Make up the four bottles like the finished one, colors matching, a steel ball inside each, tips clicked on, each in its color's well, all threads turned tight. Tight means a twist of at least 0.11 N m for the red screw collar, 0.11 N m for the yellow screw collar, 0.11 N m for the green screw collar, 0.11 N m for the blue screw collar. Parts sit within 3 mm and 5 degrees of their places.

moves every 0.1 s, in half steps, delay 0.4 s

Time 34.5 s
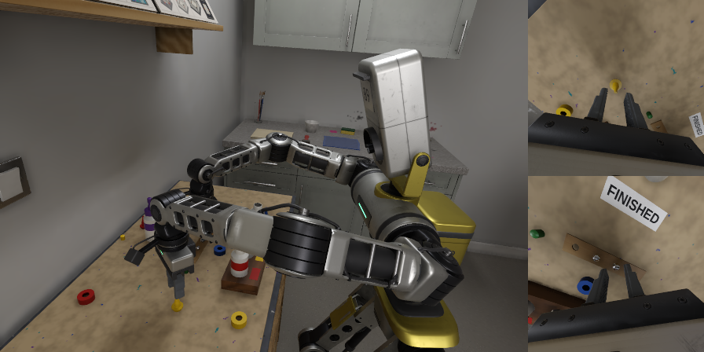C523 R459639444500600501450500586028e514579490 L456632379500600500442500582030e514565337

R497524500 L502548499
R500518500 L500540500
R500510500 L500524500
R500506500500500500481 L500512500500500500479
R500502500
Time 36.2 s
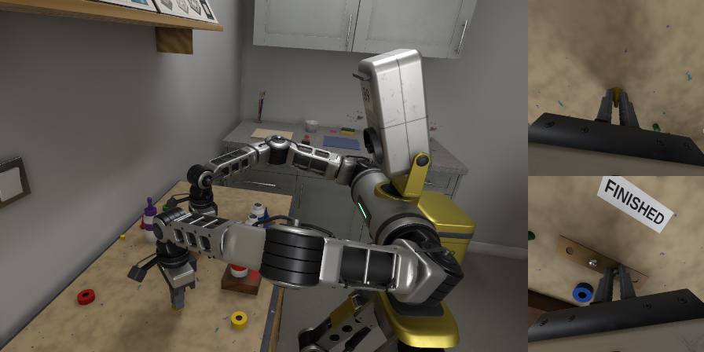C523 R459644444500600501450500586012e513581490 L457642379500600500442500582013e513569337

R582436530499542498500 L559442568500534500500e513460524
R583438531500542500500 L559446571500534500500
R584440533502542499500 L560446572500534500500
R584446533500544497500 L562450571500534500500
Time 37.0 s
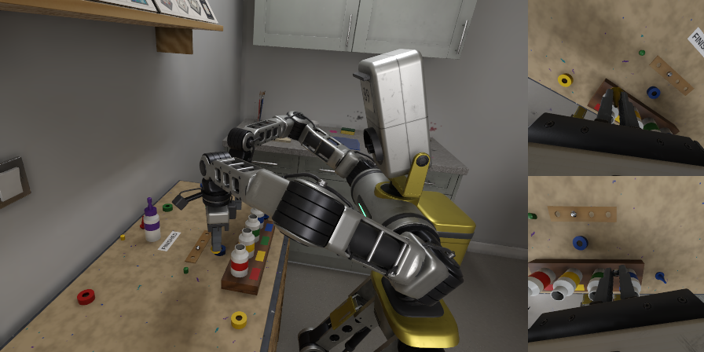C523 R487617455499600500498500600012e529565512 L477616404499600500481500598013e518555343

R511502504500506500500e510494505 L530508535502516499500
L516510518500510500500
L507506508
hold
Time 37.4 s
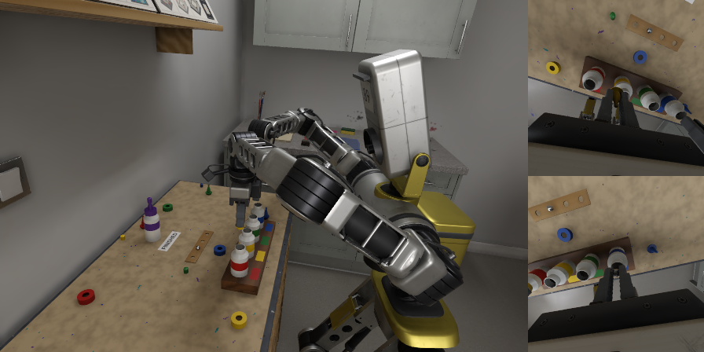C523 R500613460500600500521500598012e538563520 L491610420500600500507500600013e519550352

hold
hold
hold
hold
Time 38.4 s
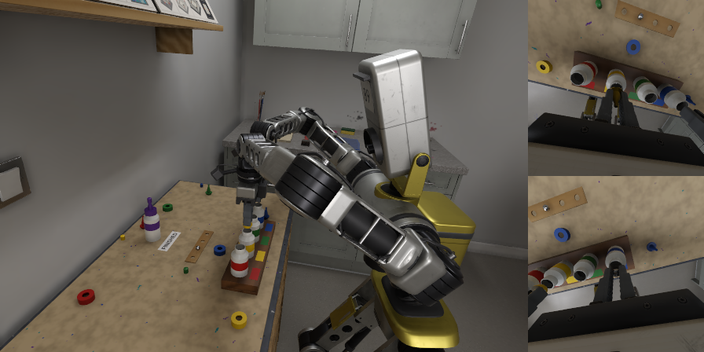C523 R501615460500600500522500597012e539563521 L494613423500600500513500599013e519550356

L500510500
L500506500500500500515
hold
hold
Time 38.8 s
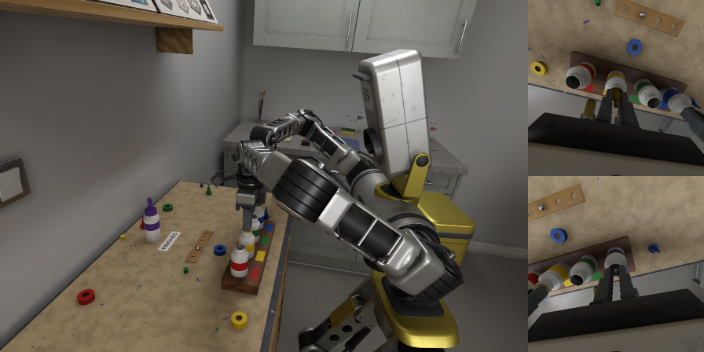C523 R500618460500600500522500597012e539564522 L494617423500600500513500599013e518552356

hold
R500498503
R506486519
R513480539 L500496500
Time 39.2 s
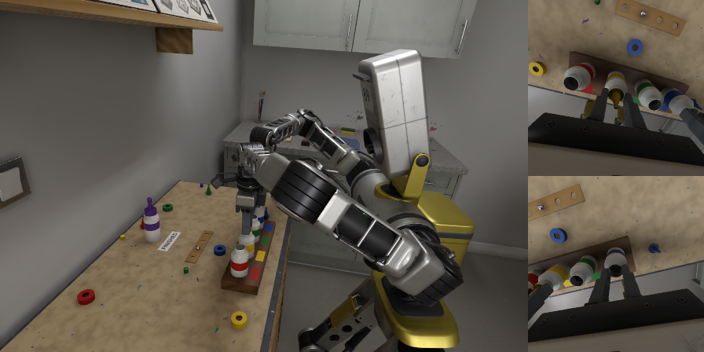C523 R500618460500600500522500598022e539565522 L494618423500600500513500599028e517553356

R523500562 L500476500500502500500
R527528580 L496454501
R527552580e562542549 L486448505501506502500
R524566567502500499508 L475458508503514503500
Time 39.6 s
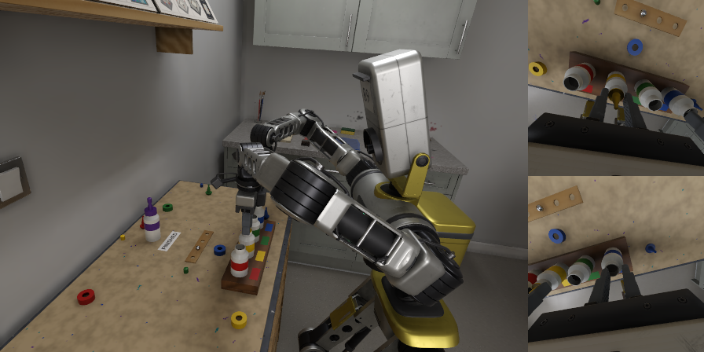C523 R501616463500600500522500597022e540565523 L494618423500600500513500599028e517553356

R515558545 L457492514504524505500
R510544526 L439528519505532506500
R503524513 L429554522507536508500e476542524
R501510504 L425564523506538510500
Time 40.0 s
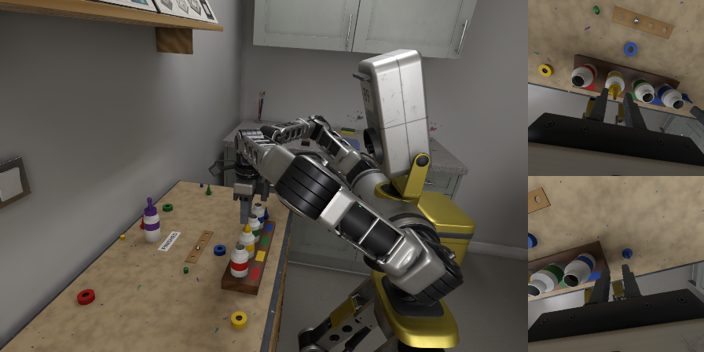C523 R507623479500600500522500597022e552572533 L492609424499600501517500599028e519551356

L423568525505540512500
L423572525505538512500
L430572524505536512500
R500500500 L438568520504532510500
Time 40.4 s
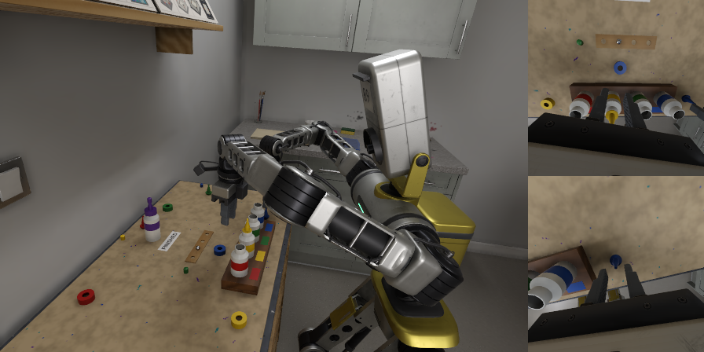C523 R508632485500600500522500598030e557578538 L478616428495600505541497591028e515557360

L455556515502524509500
L474540510502514506500
L487522503
L493510501501502502500
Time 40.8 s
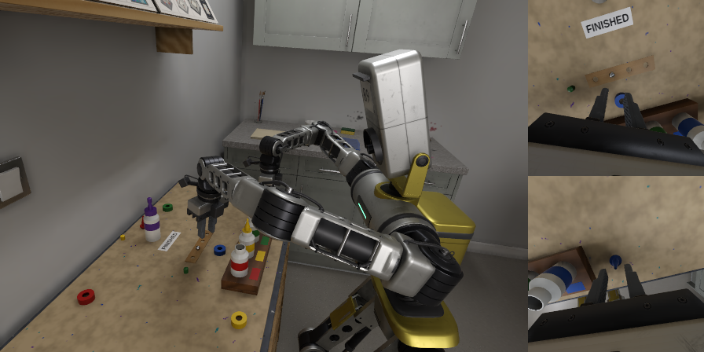C523 R508632485500600500522500598030e557578538 L462631433490599511565498576028e510570367

hold
hold
hold
hold
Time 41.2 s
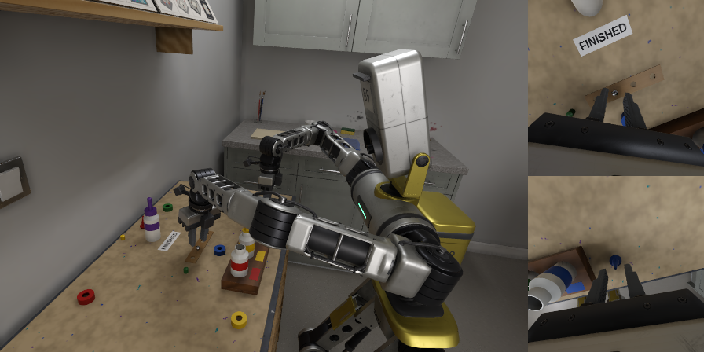C523 R508632485500600500522500598030e558578538 L457639434488598513572500570028e508578371

L500500500
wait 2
R497522500
R497542500
R500546500
R500538500
R500524500
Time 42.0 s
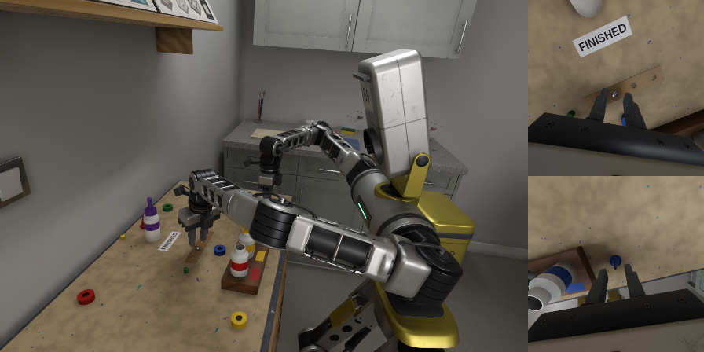C523 R508632485500600500522500598030e558578538 L457639435488598513572500569028e508578371

R500512500
R500504500
hold
R500500500500500500479
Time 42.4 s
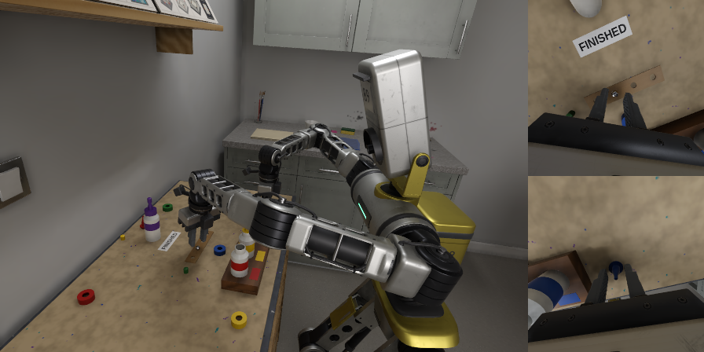C523 R508641485500600500522500598030e557581538 L457639435488598513572500569028e508578371

hold
hold
hold
hold
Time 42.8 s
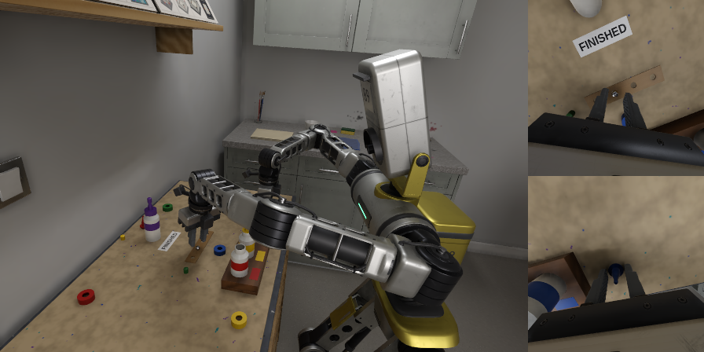C523 R508642485500600500522500598030e557581538 L457639435488598513572500569028e508578371

R500500500500500500496
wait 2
R500496500
R499478496
R495454488
R490432474e483464486
R487420461e473452478
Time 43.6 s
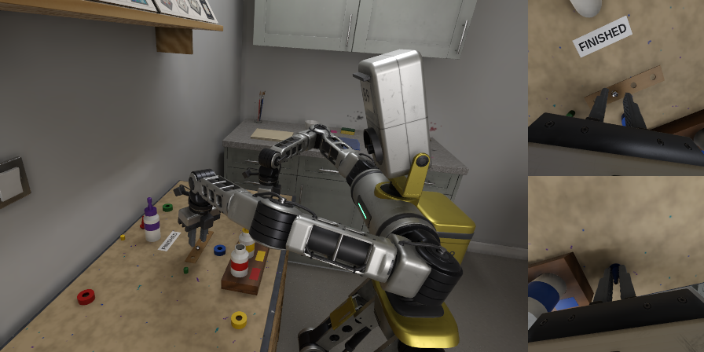C523 R508642485500600500522500597013e557581538 L457639435488598513572500569028e508578371

R485416452
R481418445
R479426439
R479440436
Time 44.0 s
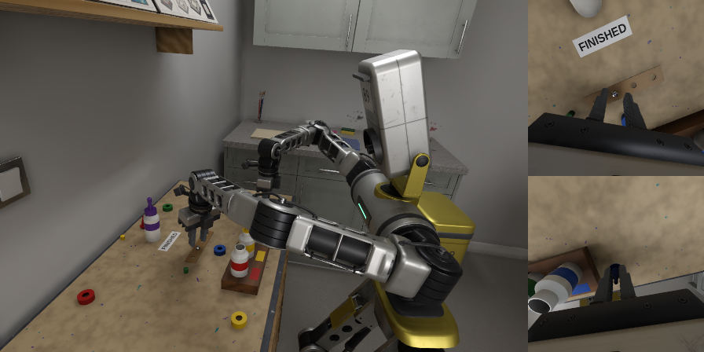C523 R507631481500600500522500598013e555577536 L457639435488598513572500569028e508578371

R482468446
R486494459
R493506477e487490485
R496504490
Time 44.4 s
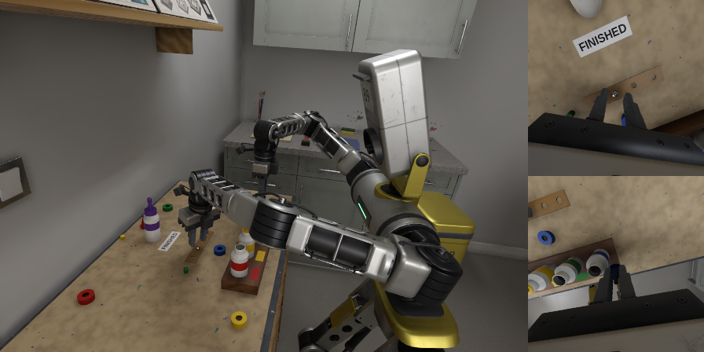C523 R503613468500600501522499597013e545567528 L457639435488598513572500569028e508578371

hold
hold
hold
hold
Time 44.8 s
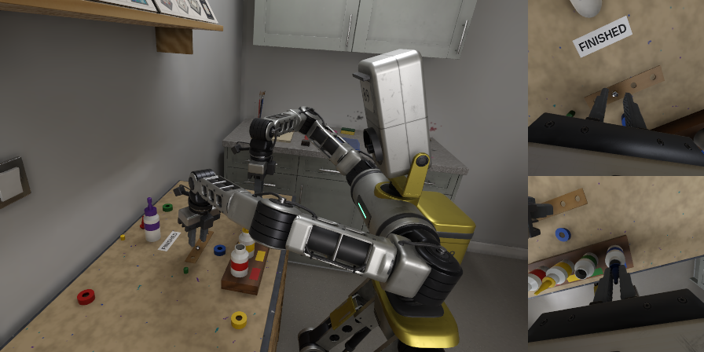C523 R500611461500600500522499597013e539562521 L457639435488598513572500569028e508578371

hold
R500510500 L500510497
R500518500 L500520497
R500520500 L502522499
R500518500 L500518500
R500518500 L500512500
R500516500 L500506500500500500481
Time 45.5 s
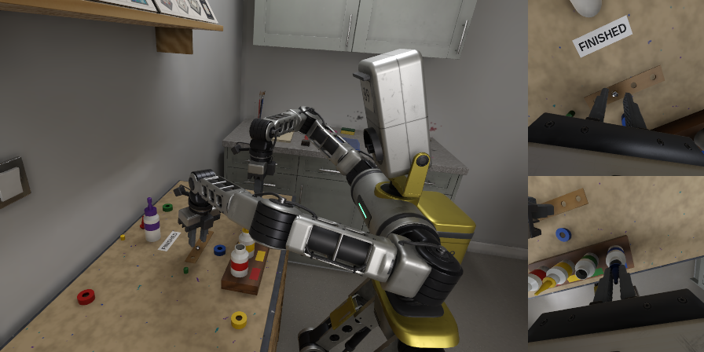C523 R500612460500600500522500597013e539562521 L457640435488598513572500569028e508578371

R500510500
R500506500500500500515
hold
hold
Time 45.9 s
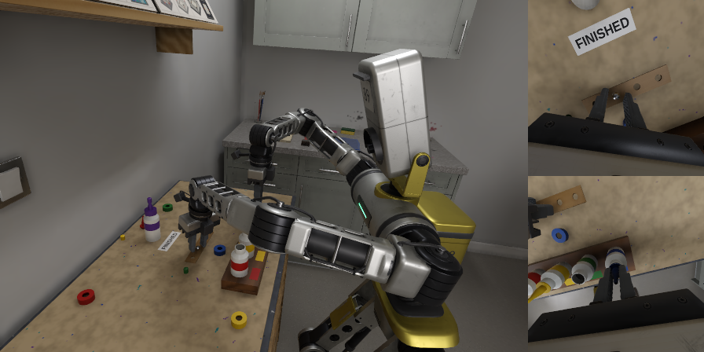C523 R500617460500600500522500598013e538564521 L457644434488598513572500569028e508580371

hold
hold
hold
R500496500 L501496502
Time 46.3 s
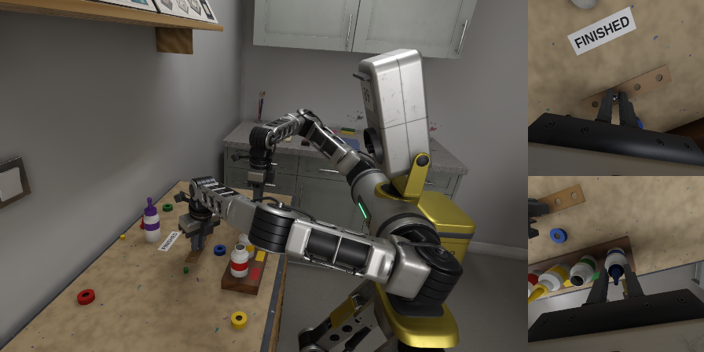C523 R500618460500600500522500598028e538564521 L457644434488598513572500569012e508580371

R498478501 L507478502500498500500
R498456504 L515456502500492500500
R492444512500504500500 L532436504499482498500
R480448526501508502500 L552426508499472498500e516434494
R464472547503514503500e512492505 L567430513499464498500
R452500566504518505500e512504511 L577436512499460498500
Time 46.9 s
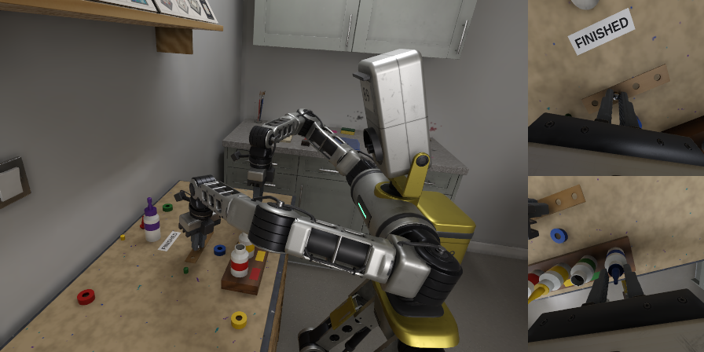C523 R500617460500600500522500598028e538564521 L457643434488598513572500570012e508579370

R442518577504522505500e506514513 L581440514499456498500
R441528578505524503500 L584444514499454498500
R441530578505524506500 L584450514502454499500
R441532578505522506503 L580460512500456500500
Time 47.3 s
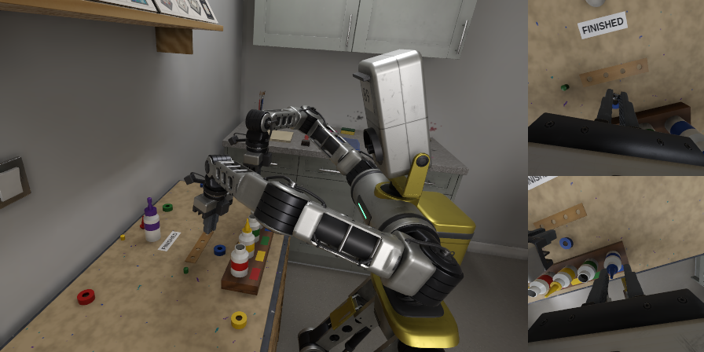C523 R496606466499600501528499596028e541561522 L468627436486598510556500583012e511566369

R439532580505522506500 L563480511500466500500
R439532580504524507500 L543500507500476500500
R440532577504524507500 L522504504502486499500
R440530577504522507500 L510502502
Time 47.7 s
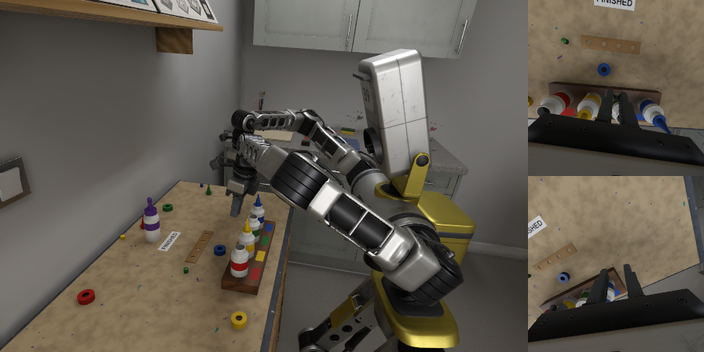C523 R483611483496600505545497589028e541565524 L486615440483598504525500597012e518553369

R438530578504522507500e476510484
R441532578504522507500 L500500500500500500500
R444534573504522507500
R449536566504520507500
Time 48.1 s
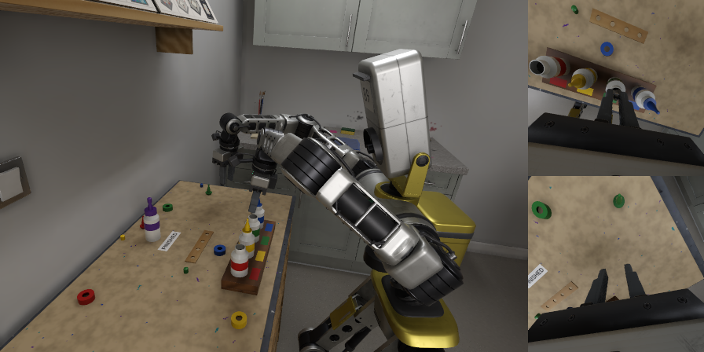C523 R469618501493599508560497580031e539570524 L496612441482598501506500600012e522548371

R461534547502514506500
R476528527501508504500
R486516512
R493508504501502502500
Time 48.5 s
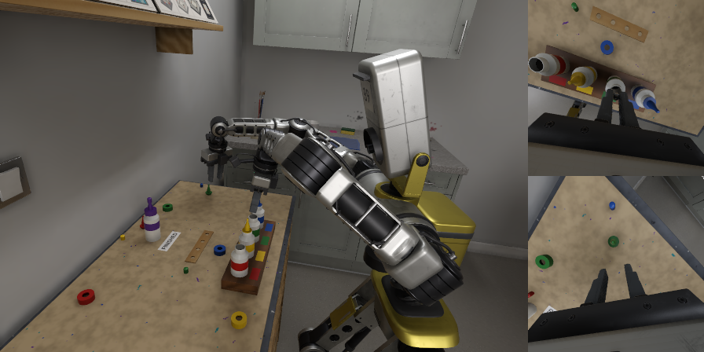C523 R456625518491599512573499569031e533573520 L497612441482598501505500600012e522548371

hold
hold
R500500500
hold
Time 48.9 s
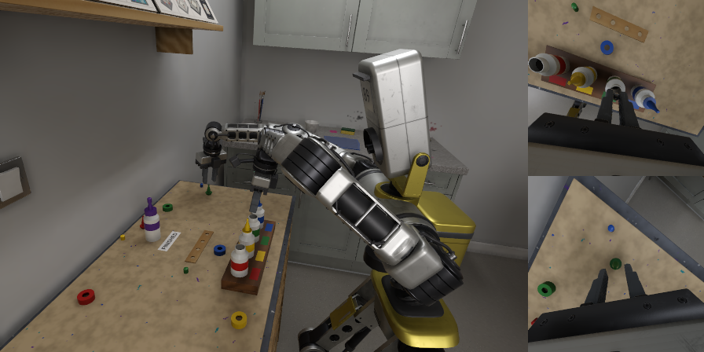C523 R450631525489598513578500563031e529577517 L497612441482598501506500600012e522548371

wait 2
R500522500 L501512502
R500542500 L501522502
R498548501 L500524503
R498538501 L500516500
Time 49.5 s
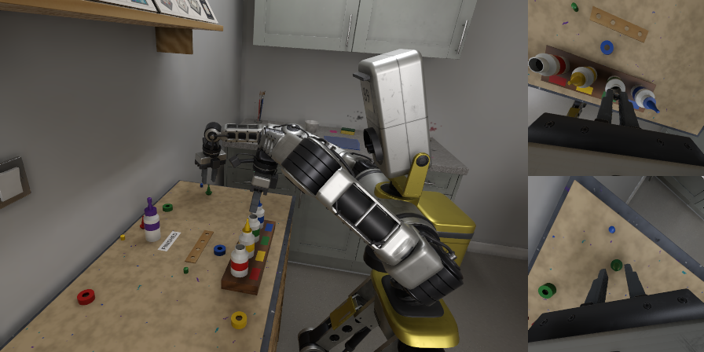C523 R450631525489598514578500563031e528577517 L497612441483598501506500600012e522548371

R500524500 L500510500
R502512499
L500502500
hold
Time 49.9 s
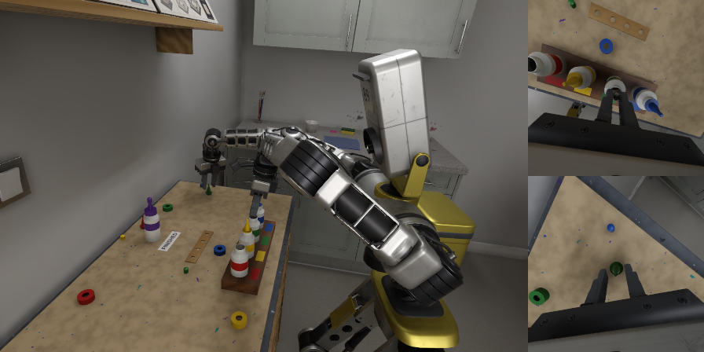C523 R450639525489598514578500563031e528580517 L497616442483598501506500600012e521549372

R500498500500500500479 L500500500500500500510
L500500500
hold
hold
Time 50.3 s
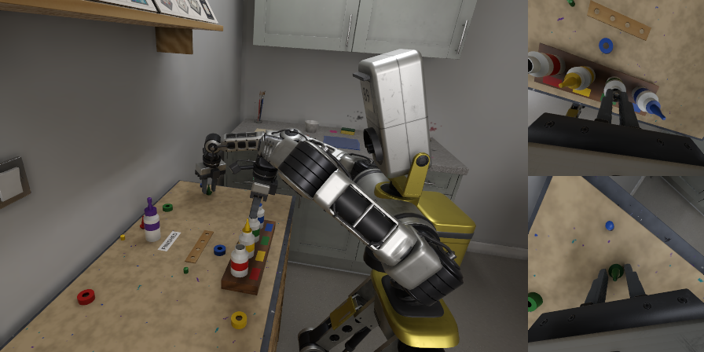C523 R450642525489598514578500563031e528582517 L497617442482598501506500600012e521549372

hold
R500500500500500500496
L500496497
L501478492
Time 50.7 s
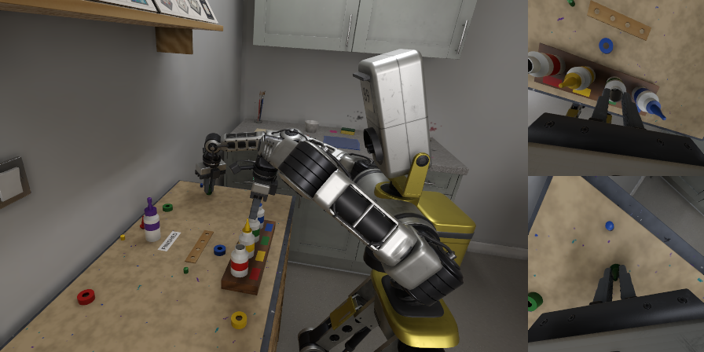C523 R450642525489598514578500563013e528582518 L497617442482598501506500600022e521549372

R502498499 L498458480
R505480490500502500500 L496444456500500497500e513474457
R513460478500506500500 L496444432500500494500
R526452454499512498500 L495462412499500493500
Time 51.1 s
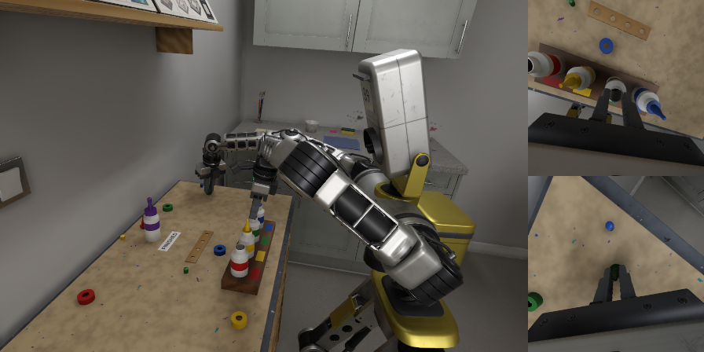C523 R450642525489598514578500563013e528582517 L497617442482598501506500600022e521549371

R539454432499518498500 L492486400499500493500
R545462418499520498500 L491506396499500493500e506506407
R548468413499522498500e518466505 L493518397498500491500e509512410
R550470411499524498500 L494528402498500491500e508520416
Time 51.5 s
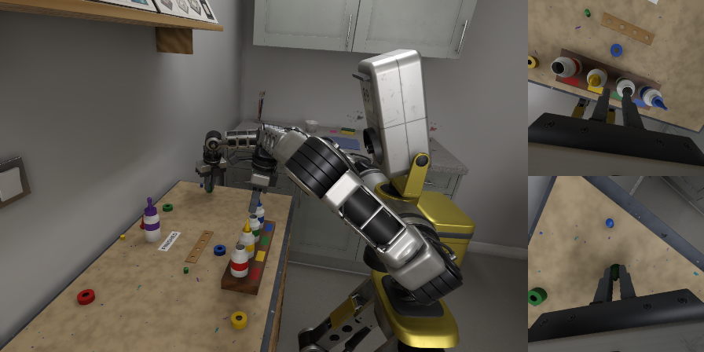C523 R451638523489598514579500561013e529579518 L496606432484599501506499600022e523545362

R550470411499524498500 L492538403499500493529e508528418
R549472410499522498500 L492548406499500493500e511532424
R549472410499522498500 L495556412498500494500
R548472413499524498500 L494566420498500494500
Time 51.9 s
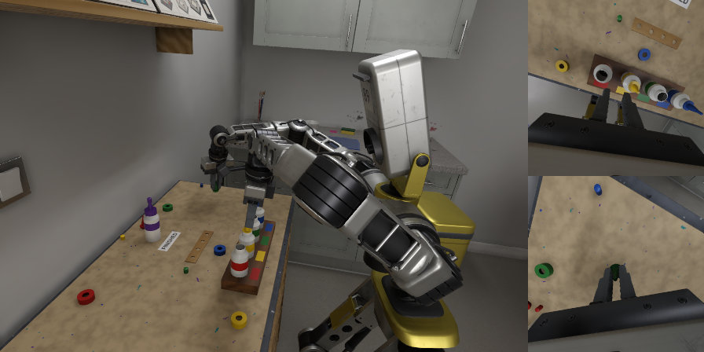C523 R461629506491598515587500549013e534572521 L495606410490599501506499600022e524546341

R548470413500524500500 L495572427499498496500
R549470410500524500500 L495576433499498496500
R549470410500524500500 L495574443499500496500
R548472413499522498500e487464458 L497560460e504526478
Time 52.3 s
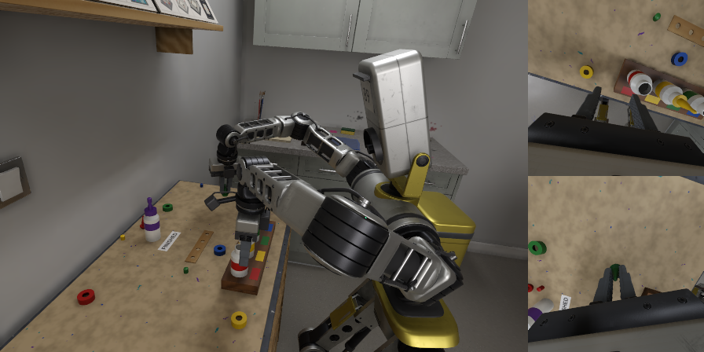C523 R471623489494599516594500535013e534566519 L494615391495600501506499600051e527553324

R548472413499522498500 L499542477500500497500e502512490
R548476415500524500500 L499522490e500508494
R544482419500522500500 L499510496
R535494437500516500500
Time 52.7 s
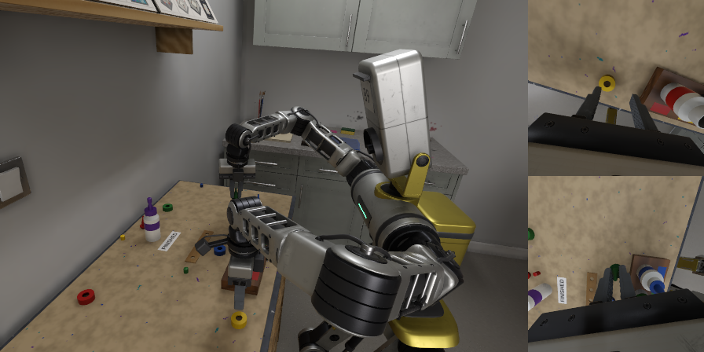C523 R483616467497598517599500515013e532560512 L493633374499600500505500600051e529563313

R523506459500510500500
R511506479500506500500
R505504490
hold
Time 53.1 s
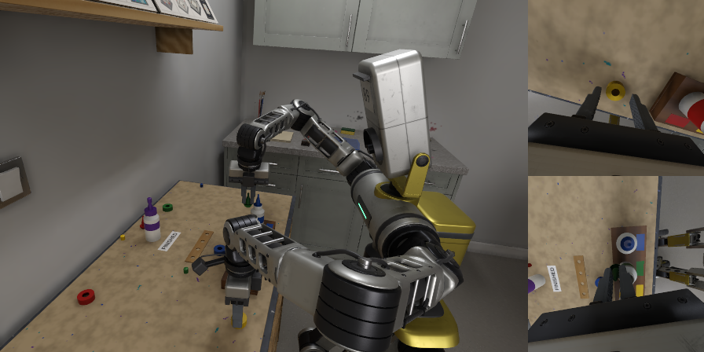C523 R494610448500598518600500498013e529553501 L493639371500600500505500600051e529565311

hold
hold
hold
hold
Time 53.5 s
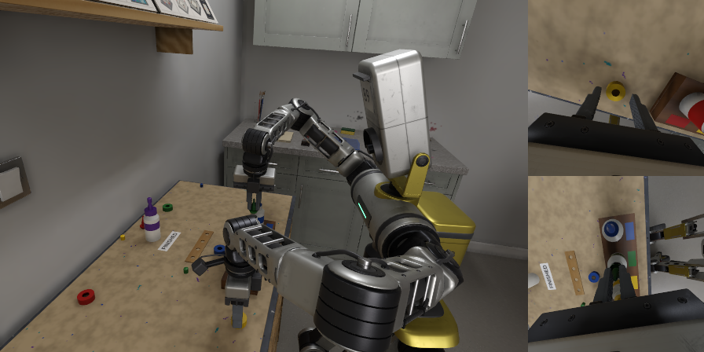C523 R497611442501598518600500493013e528552497 L493639371500600500505500600051e529565311

R500508500 L500512500
R498516501 L502522499
R497520500 L502524499
R500520500 L500520500
R500516500 L500514500
R500514500 L500506500500500500479
